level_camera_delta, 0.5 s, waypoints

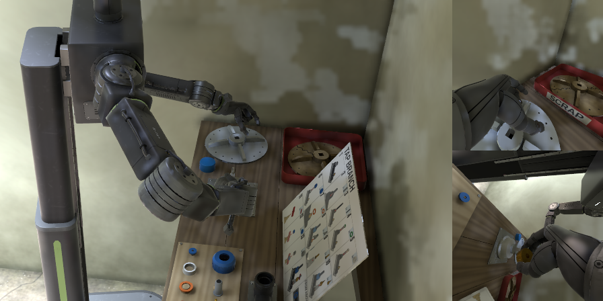R 85 1109 1309, 43 70 57, -78 -4 63, 22, tips 13 21 104, 20 54 106, 5 56 105, -9 36 47, -18 35 42. L 152 1198 1764, 59 72 -36, -52 0 -85, 42, tips 13 -2 105, 13 -76 105, 5 -37 63, -8 -34 56, -18 -33 50. Base. Camera 1279, 3 59 81, 100 -6 0

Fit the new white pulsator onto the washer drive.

R500500500500500500485t501512497i499494498m500494497r500500500l500500500 L453535513500498500499t500500500i500500500m500500500r500500500l500500500 B500500500
